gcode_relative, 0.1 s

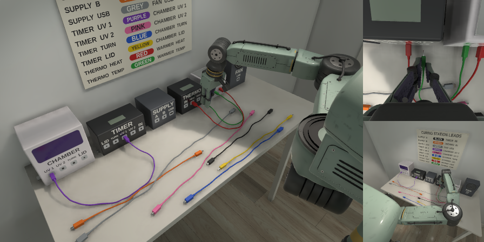R 758 -214 57, 20 1 -98, 3 -100 0, 9. Base. Camera 156 394 647, 61 -48 -63, -63 -77 -3

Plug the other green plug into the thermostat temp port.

G91 G1 X0.1 Y-0.1 Z-0.5 A0.0 B0.0 C0.0 S0.0
